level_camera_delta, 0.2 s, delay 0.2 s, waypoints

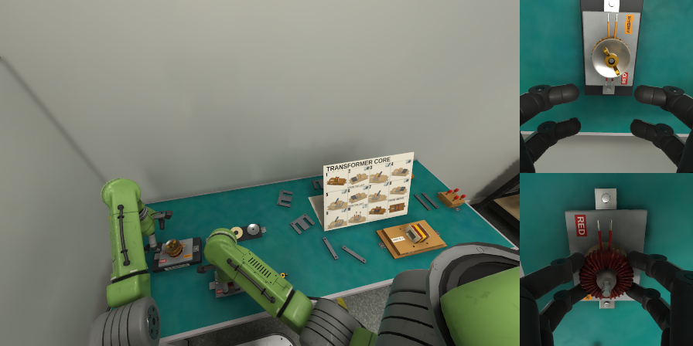R -103 774 230, 0 100 0, -22 0 97, 39, tips 18 -27 146, 18 28 146, -18 28 146, -18 -28 146. L -361 665 324, 0 100 0, 21 0 -98, 47, tips 19 32 131, 18 -32 131, -18 -32 131, -18 32 130. Base. Head -12 46. Camera 823, 0 72 69, 100 0 0

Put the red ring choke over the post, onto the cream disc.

R500516500501498501485t499511496i500484495m501486496r501515497 L500499499500499500500t500500500i500500500m500500500r500499500 B500501500
